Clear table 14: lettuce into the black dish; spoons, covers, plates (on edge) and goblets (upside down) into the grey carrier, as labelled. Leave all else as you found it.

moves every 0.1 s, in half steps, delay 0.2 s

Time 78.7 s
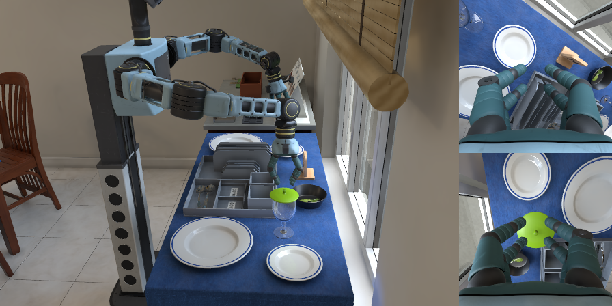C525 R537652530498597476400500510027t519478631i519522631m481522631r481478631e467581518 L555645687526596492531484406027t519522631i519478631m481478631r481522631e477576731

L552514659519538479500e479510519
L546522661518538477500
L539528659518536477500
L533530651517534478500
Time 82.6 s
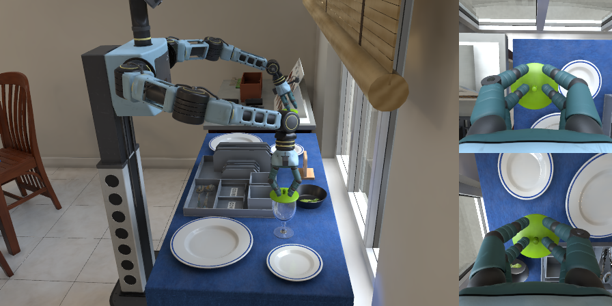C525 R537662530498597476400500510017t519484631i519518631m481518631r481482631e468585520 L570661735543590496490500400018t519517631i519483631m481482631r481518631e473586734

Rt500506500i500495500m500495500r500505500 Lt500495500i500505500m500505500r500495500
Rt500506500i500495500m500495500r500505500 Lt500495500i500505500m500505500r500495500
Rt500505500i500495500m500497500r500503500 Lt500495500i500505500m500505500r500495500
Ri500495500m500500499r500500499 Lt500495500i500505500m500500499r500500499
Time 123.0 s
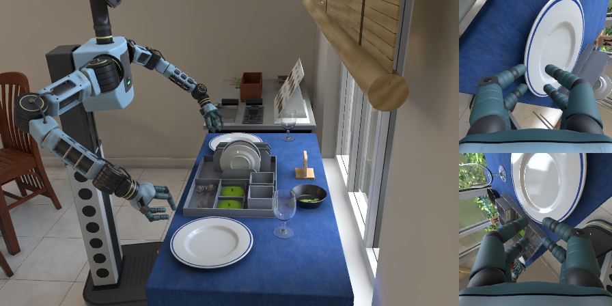C525 R444671518564568535434572480020t518482631i519518631m481519631r481481631e352592531 L476690745543575449547433442027t519522631i519478631m481478631r481522631e393601767

R493582456491496487500
R495550476493498493500
hold
R498508497497500500500 L498498501
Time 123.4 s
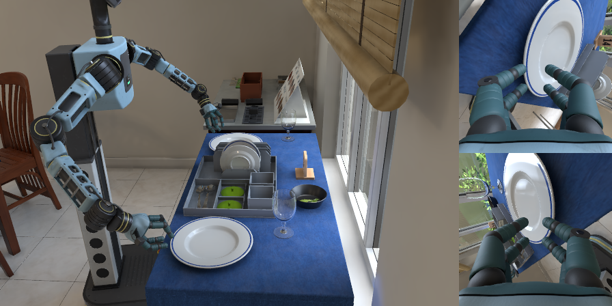C525 R442688506571562534443579476020t518482631i519518631m481519631r481481631e361611533 L476690745543574449547433443027t519522631i519478631m481478631r481522631e393601767

R499502498
hold
hold
hold
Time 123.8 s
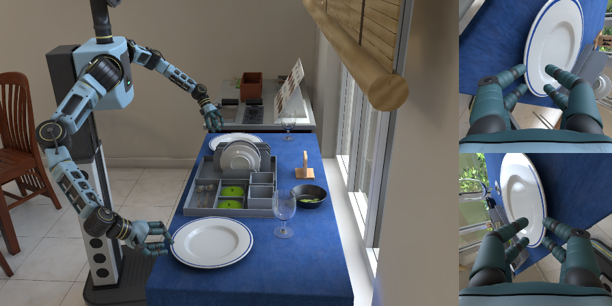C525 R442691505572562533444579474020t518482631i519518631m481519631r481481631e362612533 L476690745543574448547433443027t519522631i519478631m481478631r481522631e393601767

hold
hold
R498498501 L498500501
L500500503
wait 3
R500516503e505524514 L500518500501500502500
R501534504e513542522 L500536497
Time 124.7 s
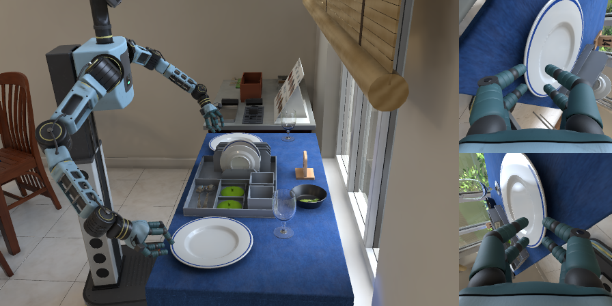C525 R442690505572562533444579474020t518482631i519518631m481519631r481481631e362612533 L476690745543574448547433443027t519522631i519478631m481478631r481522631e393602767

R502544506e521552527 L500546497
R503542505e525548524 L502546496
R503534505 L500538497
R507524507 L504528495
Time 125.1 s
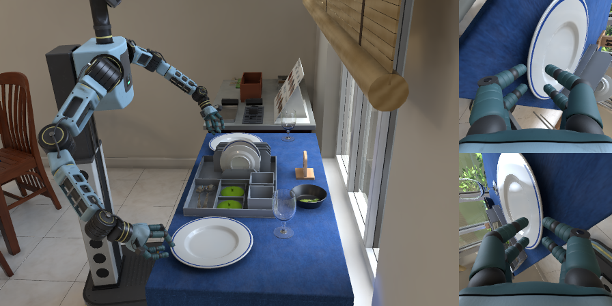C525 R443695505572561533444579474020t518482631i519518631m481519631r481481631e364619537 L476695745542575449548433443027t519522631i519478631m481478631r481522631e395605765

R537514518 L522514472
R565508530 L537506452
R565502530e523530518 L538502453
Lm500499500
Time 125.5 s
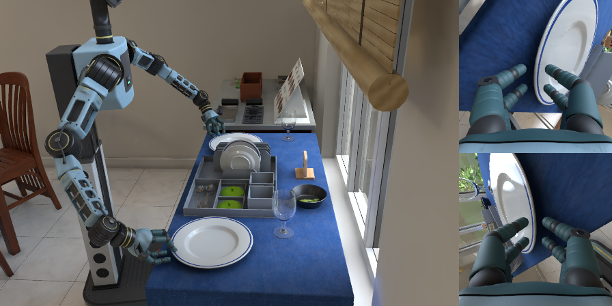C525 R446699507572561533444579474020t518482631i519518631m481519631r481481631e368623539 L478699743542575449548433443027t519522631i519478631m481479631r481522631e398608762

L510500486
Li500499501
Rm500499500
Li500499501
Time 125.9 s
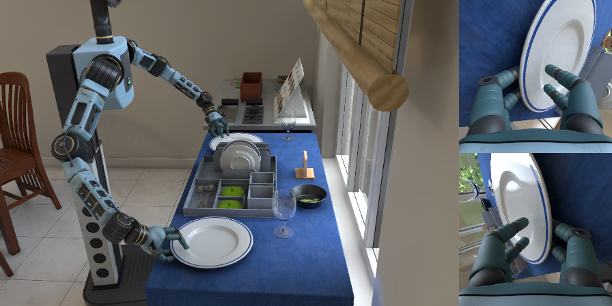C525 R452699510571562533444579474021t518482631i519520631m481520631r481481631e370625540 L482700738542575449548434442027t519522631i519479631m481479631r481522631e400609761

R500498500m500498500 Lm500498500
Rt500506500i500499500m500499500r500505500 Lt500496500m500499500r500496500
hold
Rt500506500r500505500 Lt500496500r500496500
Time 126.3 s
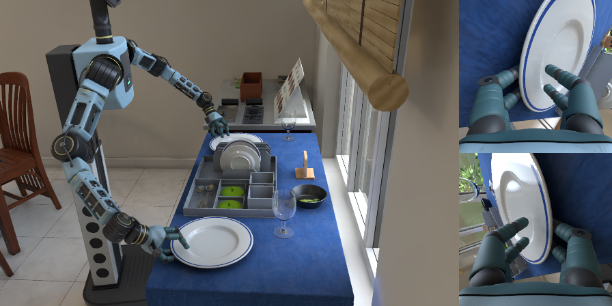C525 R453699510572562533444579474021t518483631i519520631m481520632r481482631e370625541 L482699738542575449548434442026t519521631i519478631m481478631r481521631e400609761

Rt500506500i500499500r500505500 Lt500496500r500496500
Rt500506500r500505500 Lt500496500r500496500
Rt500506500r500505500 Lt500496500r500496500
Rt500505500r500505500 Lt500496500i500499500r500496500
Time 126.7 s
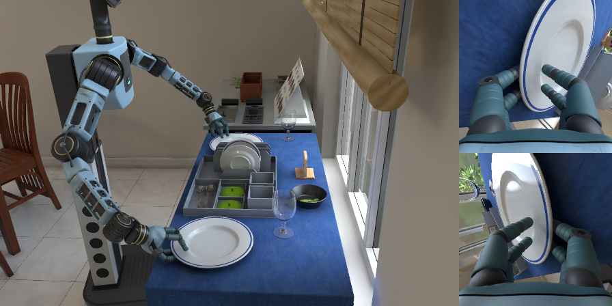C525 R453699510572562533444579474014t518490632i519520632m481520632r481488631e370625541 L482700738542575449548434442021t519516631i519479631m481478631r481517631e400609761

Rr500505500 Lt500496500r500496500
Rt500502499i500497499m500497499r500501499 Lt500496500r500496500
Rt500507496i500487496m500487496r500509495 Lt500496500r500496500
Rt500514492i500476490m500475490r500520489 Lt500496500r500496500
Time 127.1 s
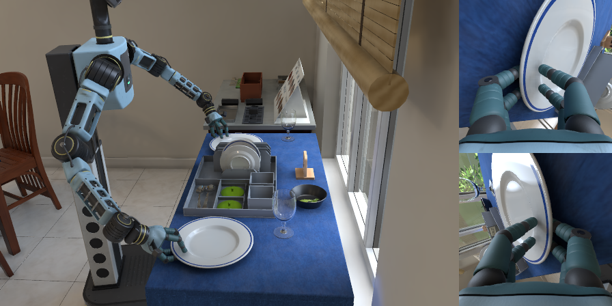C525 R453699510572562533444579474008t518496631i519520632m481520632r481493631e370625541 L482700738542575449548434442016t519511631i519479631m481478631r481512631e400609761

Rt500520487i500467482m500467482r500528481 Lt500496500r500496500
Rt500520487r500524483 Lt500496500r500496500
Lt500498500i500501500
Rr500522485 Lt500494497i500512497m500511497r500490495
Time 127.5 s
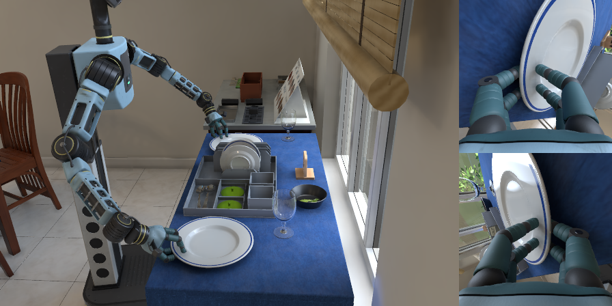C525 R453699510572561533444579474000t518499629i519515630m481515630r481499628e370625541 L482700738542575449548433442011t519506631i519479631m481478631r481507631e400609761

L498500501t500486492i500525490m500524491r500479487
Lt500480487i500534482m500533483r500471479
Li500531483m500530484r500474481
R500498500 L498500501i500529484m500528485
R501492502 L500496500t500482489i500528485m500527486
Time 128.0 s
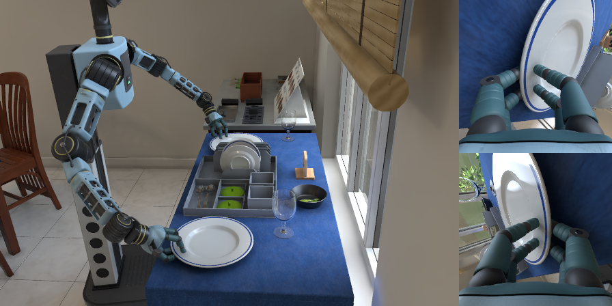C525 R453699510572561533445579474000t518499629i519515630m481515630r481499628e370626541 L482699738543574448547432443004t519504629i519484630m481483629r481504629e400609761

R502480503 L500486497t500483490
R505464504 L502468496
R509446506 L504452492
R515432507t500518489 L509436489
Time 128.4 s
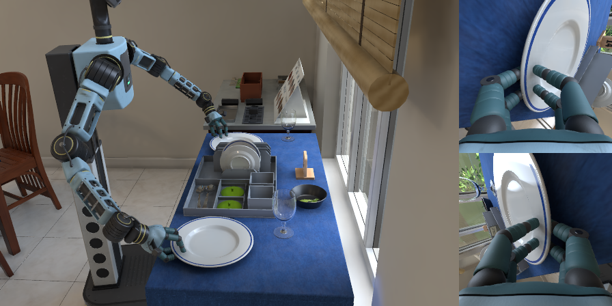C525 R453698510572561533444579474000t518499629i519515630m481515630r481499628e368624540 L482698737544573448546432444003t518503629i519484629m481484629r481503628e399608762

R520420508 L513424484
R526410513500500503500 L517412478r500476484e498444521
R536400516498500504500 L524402471501500502500
R545394522494500512500m500472484r500523483e488432459 L529396462503500505500
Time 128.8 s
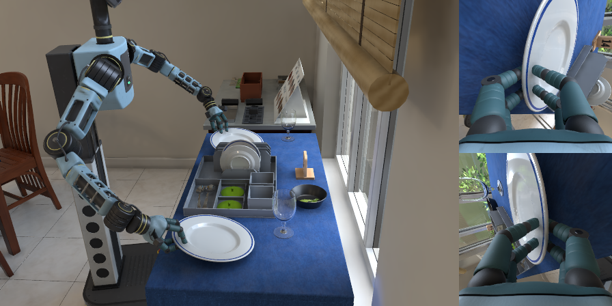C525 R455689511571562533444579474000t518499629i519515630m481514630r481499628e364621538 L484690736543574448547433443000t518501628i519485629m481485629r481501628e399603765

R556392527489500523500e505414445 L535392453507500507500
R566392531484500536500e534392430 L544392444514500512500
R578394538481500545500i500473485m500473485r500524482e571382423 L551394434522500517500
R588400545478500552500e604388429 L560398426529500524500
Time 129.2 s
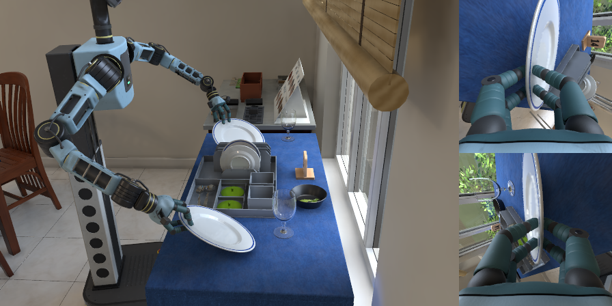C525 R462672514566569530437572471000t518499629i519514629m481513629r481498628e363606530 L489673730541577450549436441000t518501628i519486629m481486628r481502628e401593767

R597408551475500555500 L565406419538500529500
R603418552473500556500 L574414414544500535500
R609424553473500556500 L576422410548500537500i500524487m500523488r500475482
R609430550473500556500 L577426408548500537500
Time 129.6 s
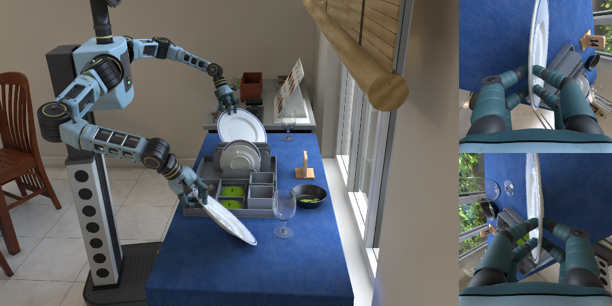C525 R473659519547585522422552464000t518499630i519514629m481513629r481498629e375593521 L496660720532586460555449434000t518501628i519487628m481487628r481502629e410588764

R602428548475502552500 L571426410547500535500
R588418541478502545500 L561418423541500530500
R566410534482502537500 L542412438533500526500
R540412526487500526500t500519487i500474486m500474486r500526481e594452543 L522414458523500518500
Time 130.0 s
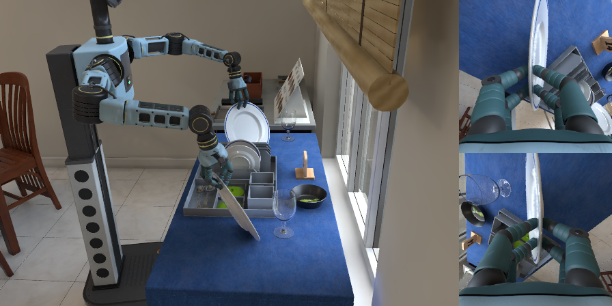C525 R492647527516598508411517459000t518499630i519513629m481513629r481498629e410578521 L510648706510599486563483424000t518502629i519487628m481487628r481502629e436579740

R518428519492500516500e565464533 L506430474515500511500
R508454511e538474522 L498456487i500522489m500521489r500474480
R503476505 L498478494
hold
